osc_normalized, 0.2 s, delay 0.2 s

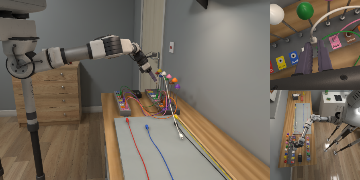R 728 529 155, 58 12 -81, 21 -98 0, 11. Base. Camera 837 -734 442, -18 95 -28, 98 19 3

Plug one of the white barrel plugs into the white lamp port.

[-0.005, 0.035, -0.210, 0.013, -0.029, 0.030, 1.00, 0.000, 0.000, 0.000]
